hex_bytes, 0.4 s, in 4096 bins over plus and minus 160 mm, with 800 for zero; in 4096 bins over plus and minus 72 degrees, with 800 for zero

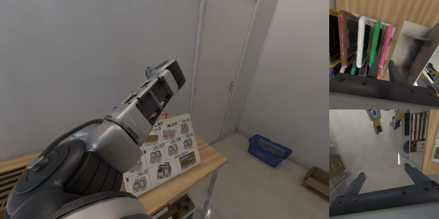R 295 159 -19, 0 100 0, -57 0 82, 110. L -68 279 621, 0 100 0, 49 0 -87, 26. Base. Head 55 25. Camera 564, 0 42 91, 100 0 0

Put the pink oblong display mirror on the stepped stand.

80080080080080080000049F80D87B800800800C39800800800800800
